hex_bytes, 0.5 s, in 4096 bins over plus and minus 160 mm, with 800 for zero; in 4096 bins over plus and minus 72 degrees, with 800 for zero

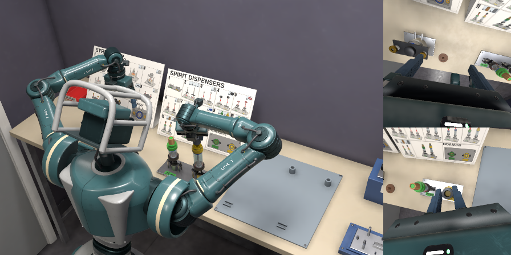R -60 1069 1284, 9 86 50, 99 -1 -17, 26. L -362 1053 1522, 0 100 0, 85 0 -53, 110. Base. Camera 2175, -5 62 78, 100 7 0

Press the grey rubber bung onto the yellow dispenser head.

7D77FC84C800800800CAA800800800800800800000800800800
